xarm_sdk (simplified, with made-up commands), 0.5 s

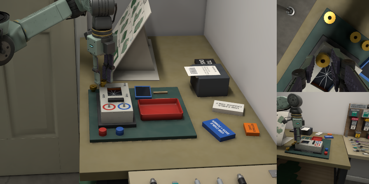R 507 -270 100, 0 1 -100, 98 19 0, 28. Camera -84 -1502 767, 45 76 -47, 87 -50 2
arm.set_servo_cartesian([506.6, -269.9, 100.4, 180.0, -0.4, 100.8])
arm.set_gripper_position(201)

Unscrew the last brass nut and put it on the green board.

arm.set_servo_cartesian([506.2, -270.0, 98.6, 180.0, -0.4, 119.6])
arm.set_gripper_position(2)
